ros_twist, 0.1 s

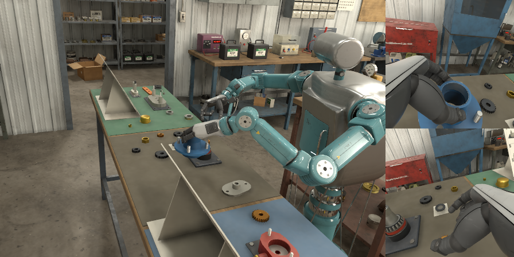R 564 -177 113, 22 73 -64, 96 -29 0, 41, tips 15 8 125, 16 85 125, 6 44 75. L 699 135 173, 24 -72 -65, -95 -32 0, 52, tips 12 -13 124, 20 -79 126, 3 -80 126. Base. Camera 891 1153 657, -17 -90 -40, -99 16 6

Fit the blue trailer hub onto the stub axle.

right_twist: {linear: {x: 0.000, y: 0.000, z: 0.000}, angular: {x: 0.00, y: 0.00, z: 0.00}}
right_gripper: {position: 0.042}
right_thumb: {thumb_x: 0.000, thumb_y: 0.000, thumb_z: 0.000}
right_index: {index_x: 0.000, index_y: 0.000, index_z: 0.000}
right_middle: {middle_x: 0.000, middle_y: 0.000, middle_z: 0.000}
left_twist: {linear: {x: -0.153, y: -0.040, z: 0.138}, angular: {x: -0.06, y: 0.02, z: -0.44}}
left_gripper: {position: 0.037}
left_thumb: {thumb_x: 0.000, thumb_y: 0.000, thumb_z: 0.000}
left_index: {index_x: 0.000, index_y: 0.000, index_z: 0.000}
left_middle: {middle_x: 0.000, middle_y: 0.000, middle_z: 0.000}
cmd_vel: {linear: {x: 0.000, y: 0.000}, angular: {z: 0.00}}
